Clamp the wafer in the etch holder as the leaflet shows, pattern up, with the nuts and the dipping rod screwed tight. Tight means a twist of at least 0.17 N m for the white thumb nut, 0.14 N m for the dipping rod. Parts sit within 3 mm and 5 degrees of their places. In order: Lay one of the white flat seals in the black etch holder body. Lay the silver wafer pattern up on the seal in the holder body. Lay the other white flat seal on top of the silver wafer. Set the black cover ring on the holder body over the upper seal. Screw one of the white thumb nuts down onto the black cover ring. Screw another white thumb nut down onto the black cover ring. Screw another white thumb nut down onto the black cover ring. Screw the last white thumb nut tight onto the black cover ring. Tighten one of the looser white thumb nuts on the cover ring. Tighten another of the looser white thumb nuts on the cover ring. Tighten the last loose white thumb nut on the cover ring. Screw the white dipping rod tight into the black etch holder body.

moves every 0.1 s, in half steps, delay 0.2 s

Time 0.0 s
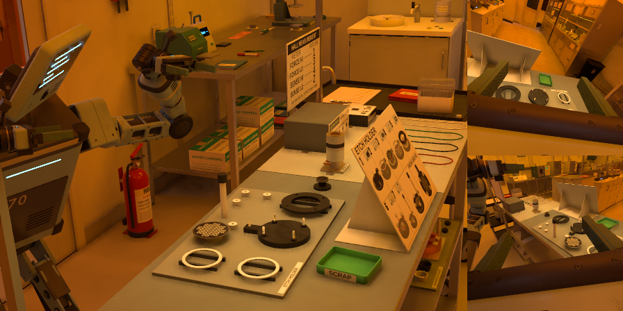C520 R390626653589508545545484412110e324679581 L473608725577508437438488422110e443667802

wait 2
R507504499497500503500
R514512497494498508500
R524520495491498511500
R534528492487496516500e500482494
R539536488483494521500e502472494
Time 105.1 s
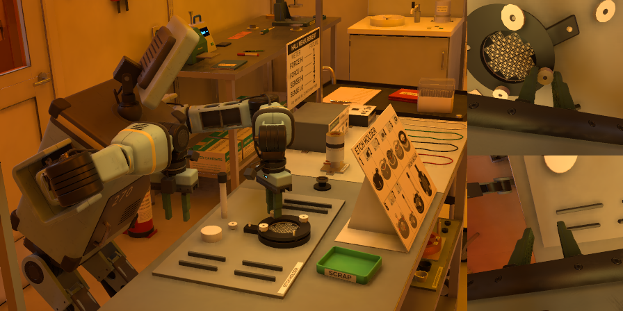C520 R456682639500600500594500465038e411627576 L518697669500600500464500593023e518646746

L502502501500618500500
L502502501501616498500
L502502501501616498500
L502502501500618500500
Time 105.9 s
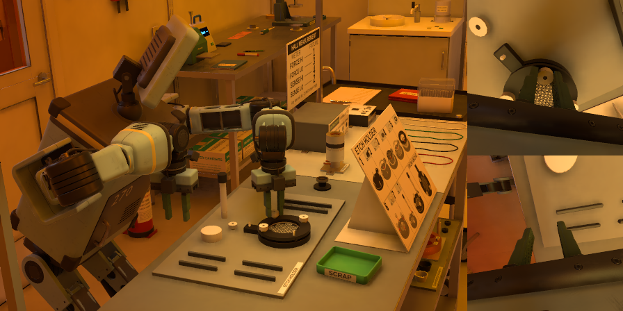C520 R456682639500600500594500465038e411627576 L518697669500600500597500523023e518649746

hold
L502502501500498500510
hold
hold
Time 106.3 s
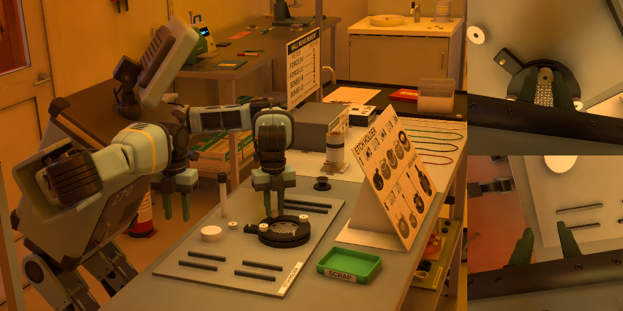C520 R456682639500600500594500465038e411627576 L518697669500600500598500519023e518649746

hold
L500498500500492500500
L500500500500452500500e499488502
L500500500500408500500
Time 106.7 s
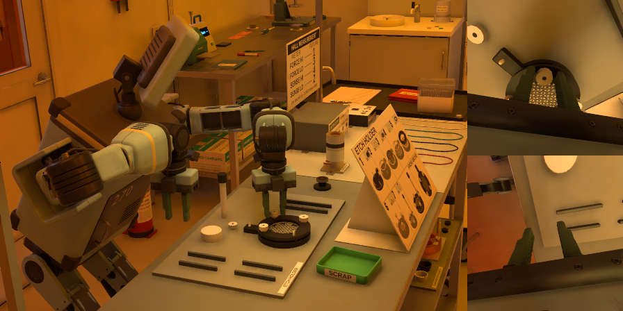C520 R456682639500600500594500465038e411627576 L519697669500600500598500520033e518649746

L500498500500386500500
L500500500499382502500
L500500500499382502500
L499500502500384500500
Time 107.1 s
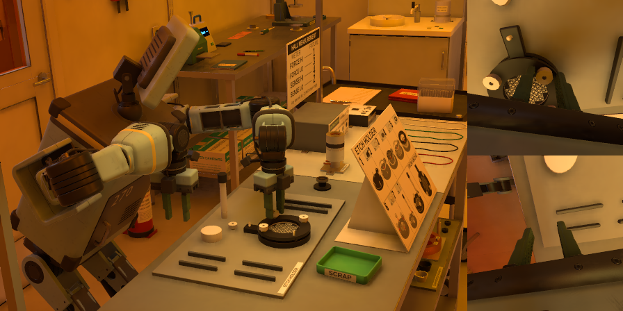C520 R456682639500600500594500465038e411627576 L519697669500600500554500584033e518647746

L500500500500384500500e499488502
L500500500500384500500
L500500500499382502500
L498498499499384502500
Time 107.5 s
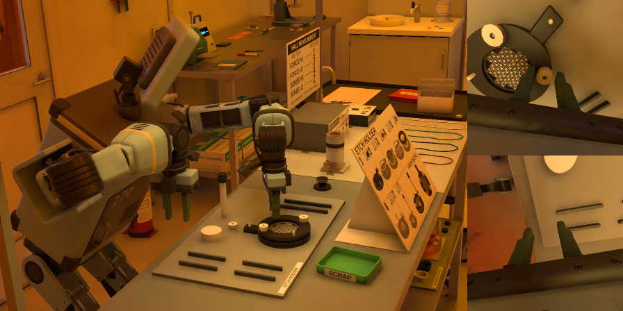C520 R456683639500600500594500465038e411628576 L519697669500600500469500595033e518646746

L500500500500382500500
L500500500500382500500e497486501
L498500499500384500500
L500500500499384502500
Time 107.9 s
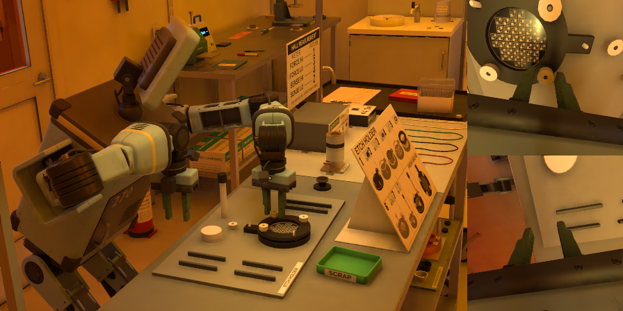C520 R456682639500600500594500465038e411628576 L519697669500600500411500546033e518645746

L500502500499382502500
L500500500500382500500e497482503
L498500499500384500500
L498500499500384500500
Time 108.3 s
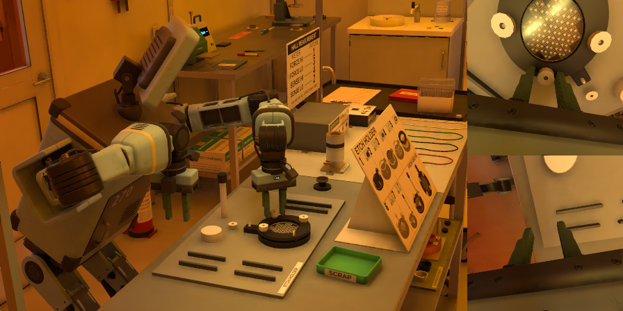C520 R456682639500600500594500465038e411627576 L518697669500600500413500451033e518641746

L500500500499382502500
L500500500499382502500
L502500501502382501500
L500500500502384501500e494478500
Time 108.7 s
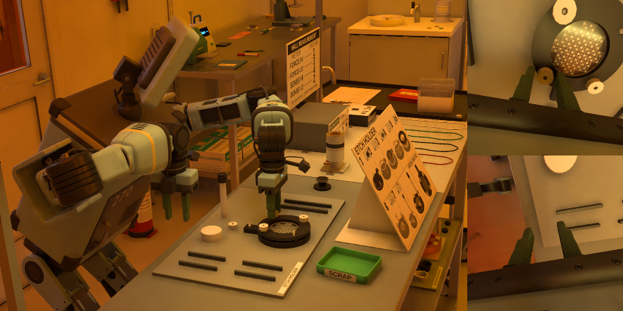C520 R456682639500600500594500465038e411627576 L518697669500600500483500401033e517639746

L500498500500384500500
L500500500499384502500
L501500498499384502500
L501500498500390500487
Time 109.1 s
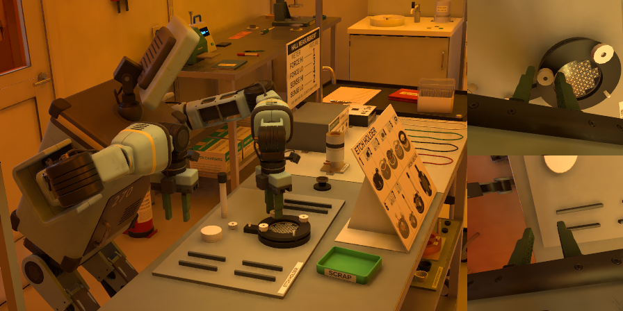C520 R456682639500600500594500465038e411627576 L518697669500600500557500418033e516636746

L500500500500432500500
L500500500500476500500
L500500500
L500500500500508500500
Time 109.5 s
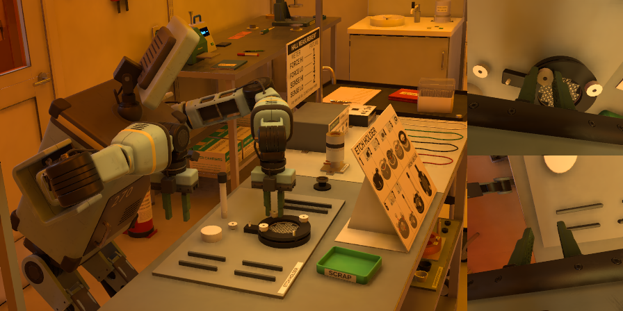C520 R456682639500600500594500465038e411627576 L518697669500600500594500467023e515634746

L500500500500550500495
L500500500500594500500
L500500500500614500500
L500500500500618500500e503510503
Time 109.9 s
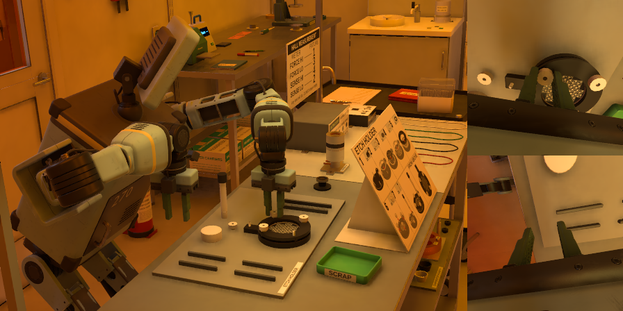C520 R456682639500600500594500465038e411627576 L518697669500600500577500436023e516635746

L500500500499618497500
L499500502499618497500
L499500502500618500500
L499500502500618500500
